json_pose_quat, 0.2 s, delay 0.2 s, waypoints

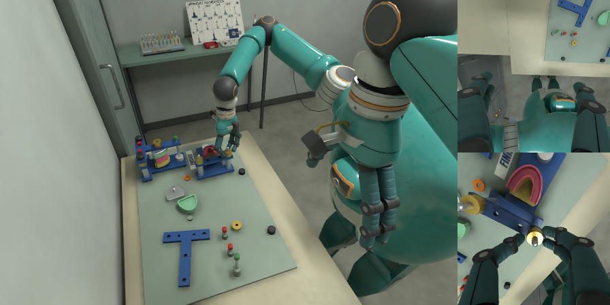R 376 -331 107, 0 0 -100, -83 -56 0, 28, tips 0 -23 145, 12 22 146, -12 22 147. L 343 146 406, 0 0 -100, 0 -100 0, 126, tips 0 75 145, 12 -74 147, -12 -74 147. Base. Camera 565 336 707, -21 -72 -66, -95 30 -2
{"right": {"position": [0.376, -0.331, 0.107], "rotation": [0.002, -0.883, 0.469, -0.001], "gripper": 0.028, "thumb": [0.000, -0.023, 0.145], "index": [0.012, 0.022, 0.146], "middle": [-0.012, 0.022, 0.147]}, "left": {"position": [0.343, 0.146, 0.406], "rotation": [0.001, 1.000, 0.001, 0.000], "gripper": 0.126, "thumb": [0.000, 0.075, 0.145], "index": [0.012, -0.074, 0.147], "middle": [-0.012, -0.074, 0.147]}, "base": [0.000, 0.000, 0.000]}

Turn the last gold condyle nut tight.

{"right": {"position": [0.376, -0.332, 0.107], "rotation": [0.002, -0.882, 0.471, 0.000], "gripper": 0.020, "thumb": [0.000, -0.020, 0.145], "index": [0.012, 0.017, 0.147], "middle": [-0.012, 0.018, 0.146]}, "left": {"position": [0.342, 0.145, 0.406], "rotation": [0.001, 1.000, 0.000, 0.000]}}
